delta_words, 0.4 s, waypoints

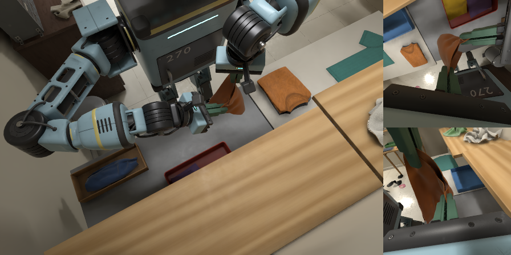R 54 633 312, 82 47 33, 40 -5 -92, 3. L 90 564 372, 3 99 15, -99 1 10, 3. Base. Camera 1045, -5 93 37, 100 6 0

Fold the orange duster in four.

R left 12 down 2 near 4 tipnear 3 tipleft 4 open 1 L left 5 down 7 near 4 tipnear 5 cw 9 open 1 B500500500
